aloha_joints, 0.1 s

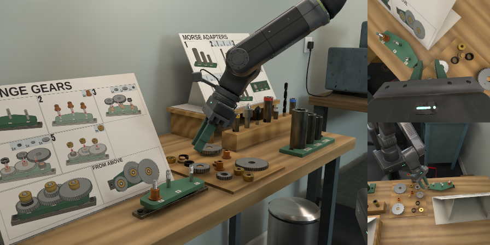R joints -7 27 98 16 27 154, 576 30 91, 46 18 -87, 36 -93 -1, 30. Torso joints 391. Camera 374 917 365, 25 -94 -23, -97 -26 0
[-0.127, 0.476, 1.704, 0.275, 0.477, 2.686, 0.28, 0.391]

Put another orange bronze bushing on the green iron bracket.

[-0.030, 0.455, 1.751, 0.256, 0.446, 2.710, 0.28, 0.391]
